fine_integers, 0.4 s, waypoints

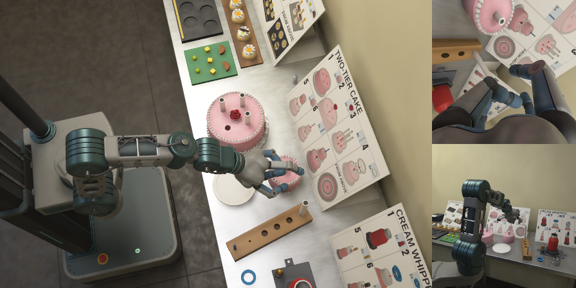R 657 -230 1024, 74 -17 -65, 63 -16 76, 14, tips 0 28 121, 26 0 158, 0 62 157, -26 0 158. Base. Camera 471 -631 2286, 2 40 -92, 97 -21 -7
65741,-22987,102350,18799,14661,6837,1446,0,2849,12082,2623,0,15796,0,6195,15749,-2644,0,15797,0,0,0

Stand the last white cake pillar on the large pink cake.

68286,-29677,100700,19353,13541,6246,1417,0,2857,12067,2639,0,15838,0,6199,15743,-2654,0,15793,-3,2,0
